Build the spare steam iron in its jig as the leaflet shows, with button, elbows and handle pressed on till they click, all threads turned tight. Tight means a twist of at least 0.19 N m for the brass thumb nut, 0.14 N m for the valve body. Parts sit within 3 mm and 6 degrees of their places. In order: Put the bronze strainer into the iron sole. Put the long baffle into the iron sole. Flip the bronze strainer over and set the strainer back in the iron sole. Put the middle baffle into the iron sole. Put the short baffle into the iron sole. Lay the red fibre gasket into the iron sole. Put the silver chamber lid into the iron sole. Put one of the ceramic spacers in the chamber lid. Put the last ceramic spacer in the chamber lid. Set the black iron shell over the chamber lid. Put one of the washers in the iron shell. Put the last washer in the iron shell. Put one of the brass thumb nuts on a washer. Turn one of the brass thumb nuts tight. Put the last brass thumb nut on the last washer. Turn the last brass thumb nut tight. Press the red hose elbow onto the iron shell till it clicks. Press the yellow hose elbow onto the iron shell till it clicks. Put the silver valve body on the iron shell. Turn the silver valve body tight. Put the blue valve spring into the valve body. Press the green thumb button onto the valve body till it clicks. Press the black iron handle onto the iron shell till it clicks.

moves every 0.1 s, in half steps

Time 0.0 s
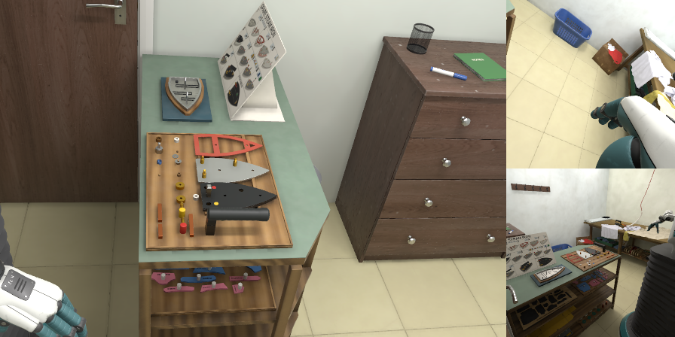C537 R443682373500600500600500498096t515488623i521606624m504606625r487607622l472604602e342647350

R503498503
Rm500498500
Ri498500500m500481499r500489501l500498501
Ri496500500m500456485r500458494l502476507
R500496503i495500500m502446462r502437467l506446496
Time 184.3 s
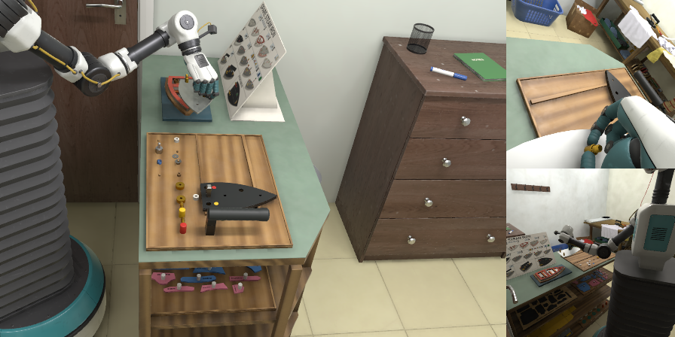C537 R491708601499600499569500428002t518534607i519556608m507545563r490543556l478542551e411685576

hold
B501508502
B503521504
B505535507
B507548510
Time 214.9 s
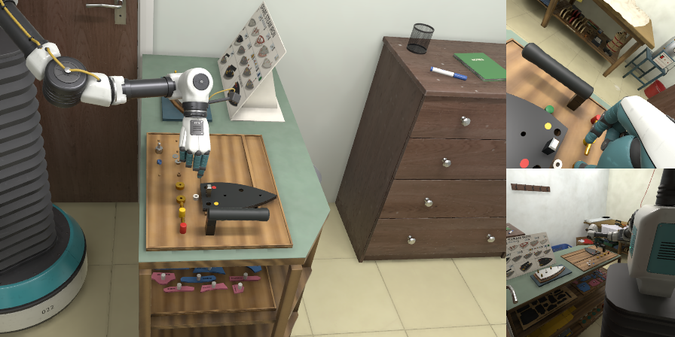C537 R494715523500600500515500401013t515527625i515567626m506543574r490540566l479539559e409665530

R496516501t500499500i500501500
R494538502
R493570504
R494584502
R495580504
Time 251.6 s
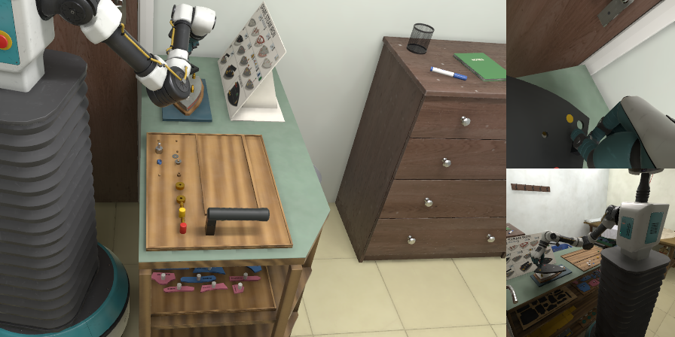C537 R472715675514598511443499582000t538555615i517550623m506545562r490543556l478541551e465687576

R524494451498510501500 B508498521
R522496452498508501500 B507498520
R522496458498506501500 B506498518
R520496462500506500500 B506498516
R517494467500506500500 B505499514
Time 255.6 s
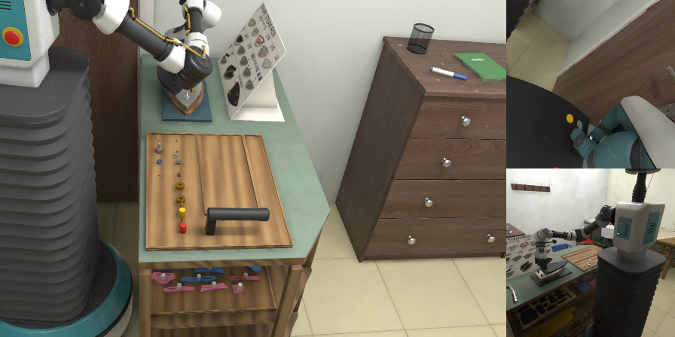C537 R461715672500598520400498509000t538555615i517549623m506545562r490543556l478541551e479674584

R537500521502500499500
R539502524
R537506521
R527512516
R514520507
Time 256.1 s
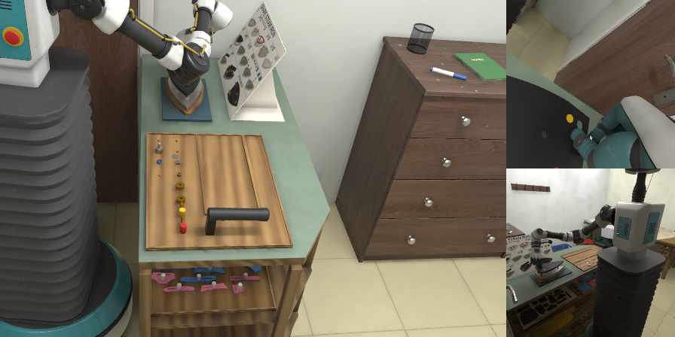C537 R470718677500598521400498509000t538555615i517549623m506545562r490543556l478541551e477675591

R501518502
R499510498
R499500498
hold
hold
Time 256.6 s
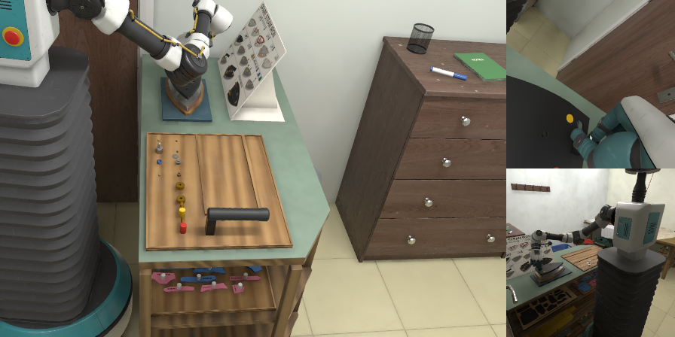C537 R470720677501598521400499509000t538555615i517549623m506545562r490543556l478541551e475677592

hold
hold
R496496498
hold
hold
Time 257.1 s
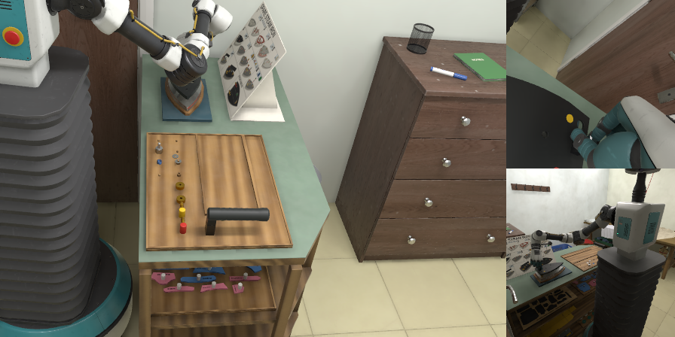C537 R470720677501598521400499509000t538555615i517549622m506545562r490543556l478541551e475677591

hold
hold
R497496497500496500500
R497498497500494500500
R497500497
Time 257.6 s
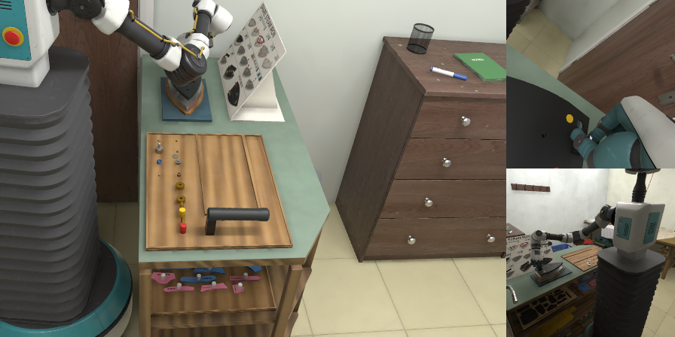C537 R470721677500598522400499506000t538555615i517549622m506545562r490543556l478541551e475677592

R497504500
R499502498
R499500498499502498500
hold
R499496498499502498500
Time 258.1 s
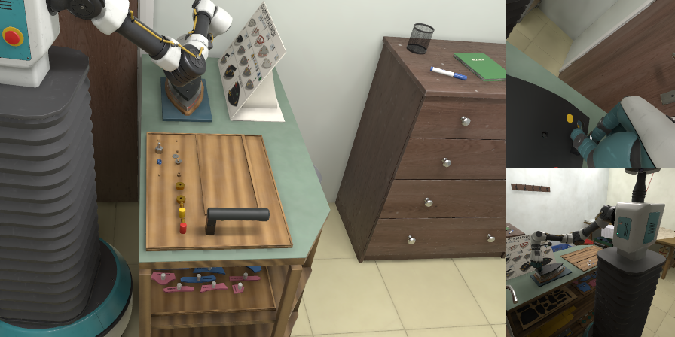C537 R470722677501598521400499507000t538555615i517549622m506545562r490543556l478541551e474677592

R499496498500502500500
R499496498500504500500
R500496497
R500496497
R499498498500502500500
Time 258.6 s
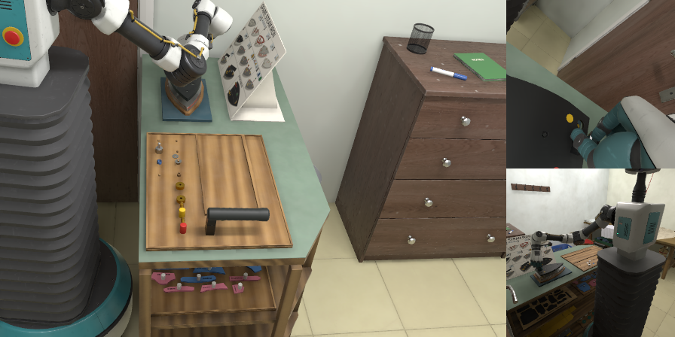C537 R470722677501598521400499509000t538555615i517549623m506545562r490543556l478541551e475677591

hold
R497502497500498500500
R496504498499496498500
R496502498499496498500
hold
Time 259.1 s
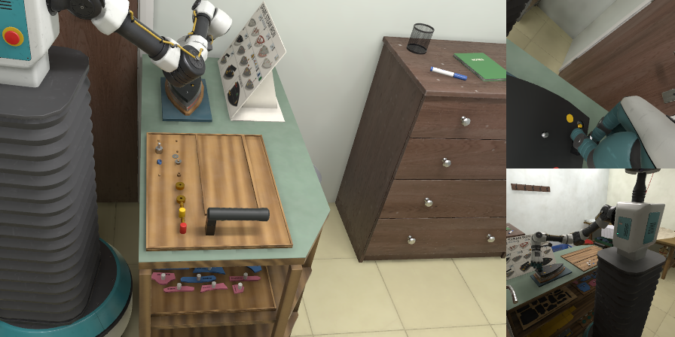C537 R470723677501598521400499507000t538555615i517549622m506545562r490543556l478541551e474678592

hold
R497496497
hold
R497498497
R499502498
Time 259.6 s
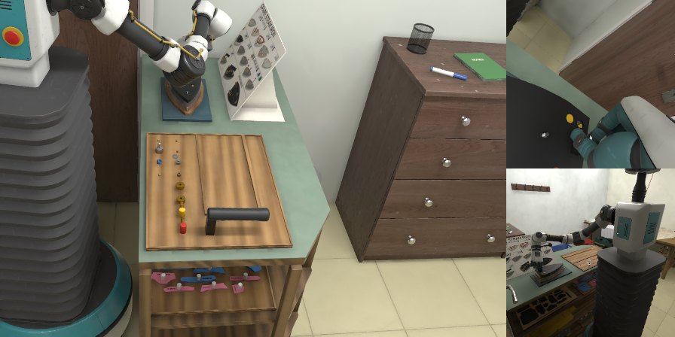C537 R470724677501598522400499507000t538555615i517549622m506545562r490543556l478541551e474678592

R497506497
R497506497
R497506497
R497504497
R497502497
R497496497
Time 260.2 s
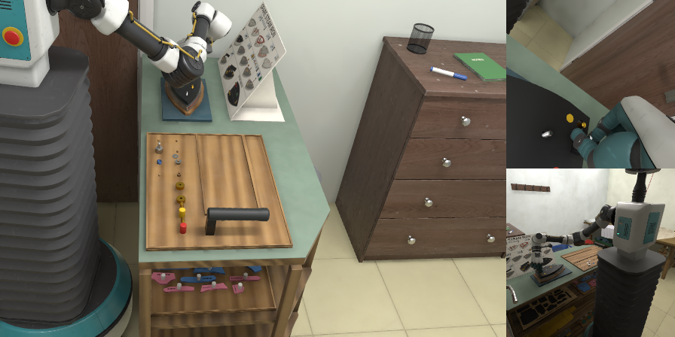C537 R470725677501598522400499507000t538555615i517549623m506545562r490543556l478541551e473679592

hold
hold
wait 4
R499496498
R499498498
hold
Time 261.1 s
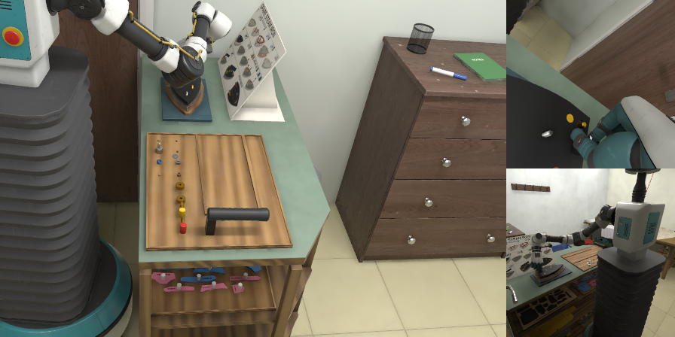C537 R470725677501598521400499507000t538555615i517549622m506545562r490543556l478541551e473679592

R497500500
hold
R496498498
hold
R499496498
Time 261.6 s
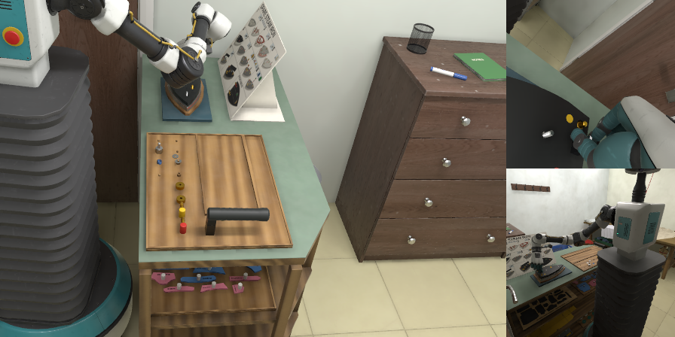C537 R470726677501598521400499507000t538555615i517549622m506545562r490543556l478541551e473679592

R499496498
hold
Rt492517491
Rt499513492i505478487
Rt501513492
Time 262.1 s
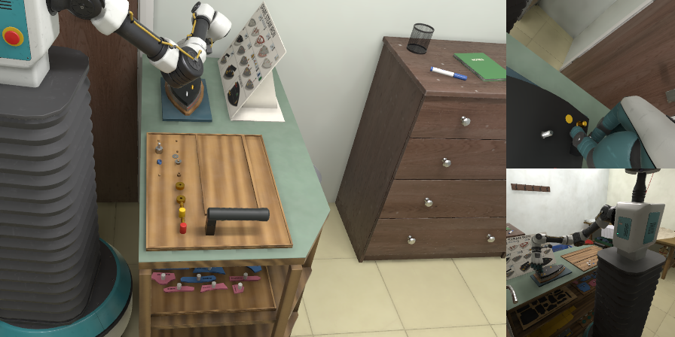C537 R469726677501598522400499507000t542558613i518546621m506545562r490543556l478541551e473679592

Rt501511493i504481489
Rt499505497i503484491
Rt498501500i503487493
Rt497498502i502489494
hold
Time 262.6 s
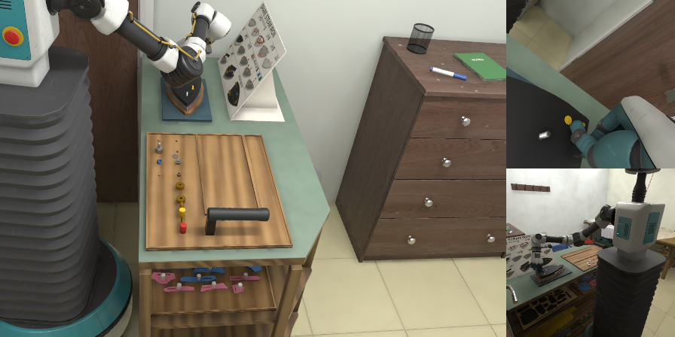C537 R469726678501598522400499507000t545561610i518543620m506545562r490543556l478541551e472679592

hold
hold
Rt509483507i500499500
Rt513473509i500499500
Rt513467507i500500499
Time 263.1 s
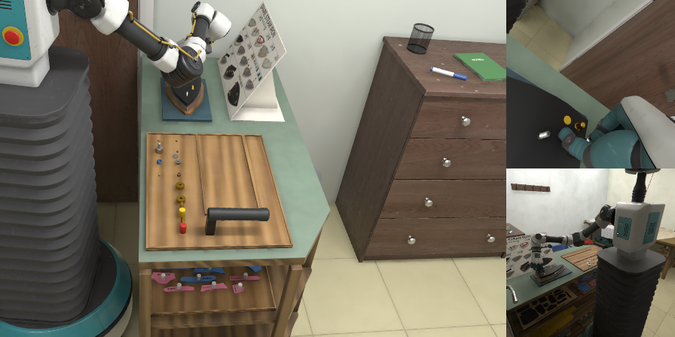C537 R469726678501598521400499507000t554544617i518545622m506545562r490543556l478541551e472679592

Rt510482502
Rt503496499i501498499
Rt495509498
Rt492510499
hold
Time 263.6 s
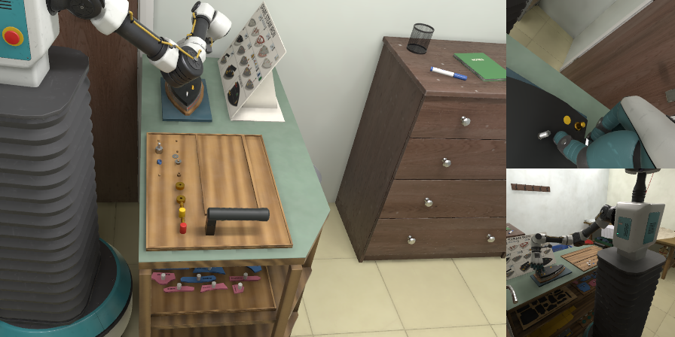C537 R469726678501598521400499507000t554542617i518547622m506545562r490543556l478541551e472679593

hold
R499498498t500501500
R498498501
R498498504
hold
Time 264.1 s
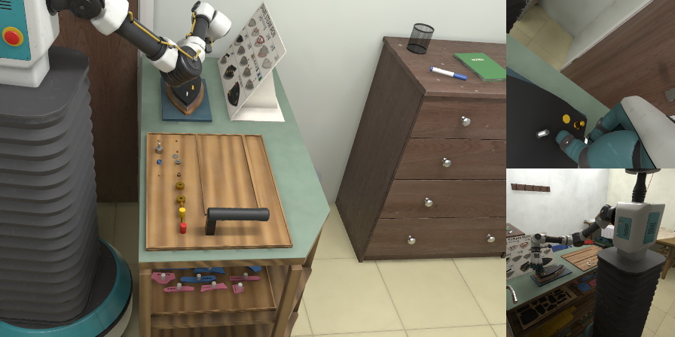C537 R469726678501598521400499507000t553543617i519545621m506545562r490543556l478541551e472680594

R498492501i500498499
R497484500
R497462500
R497440500496502501500
R500430500486506502500
